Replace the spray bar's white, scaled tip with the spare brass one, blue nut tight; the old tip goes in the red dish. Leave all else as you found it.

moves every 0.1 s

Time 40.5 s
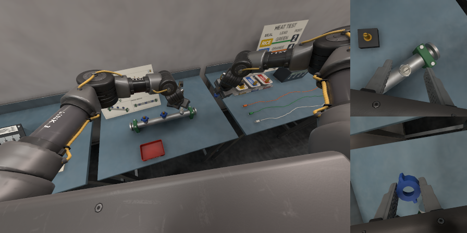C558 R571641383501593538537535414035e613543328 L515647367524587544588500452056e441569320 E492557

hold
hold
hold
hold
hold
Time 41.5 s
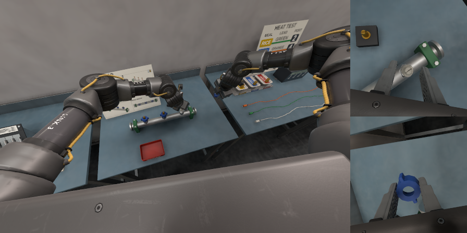C558 R571641383501593538537535414035e612543328 L514653367524587544588500452033e441572320 E492557

L500515499
L500512499
L500507499
hold
hold
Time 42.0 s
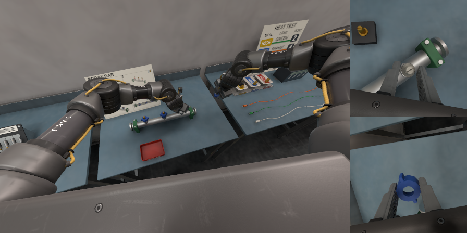C558 R571641383501593538537535414035e612543328 L514657367524587544588501452030e442575319 E492557

L500499500500500499471
hold
hold
hold
hold
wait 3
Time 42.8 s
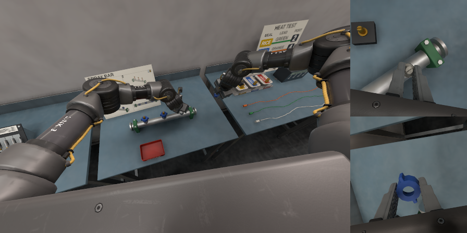C558 R571641383501593538537535414035e613543328 L514657367524586544588500452014e441575319 E492557

L500494500
L500487500
L500483500
L498482498
L494481492
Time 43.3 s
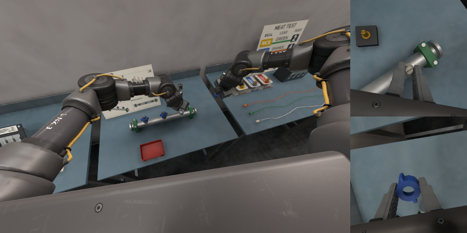C558 R571642383501593538537535414035e612543328 L514649366525586544588500452014e440571320 E492557

L488482484499500501500
L478492473499501501500
L471501464499501501500
L468508458498501501500
L468509457
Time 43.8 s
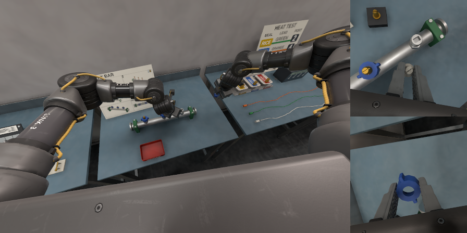C558 R571641383501593538537535414035e613543328 L502648350524587542587500451014e427570320 E492557

L468510457498501501500
L468510457498501501500e471505493
L468510457498501501500e473504493
L468509457
L468509457498501501500
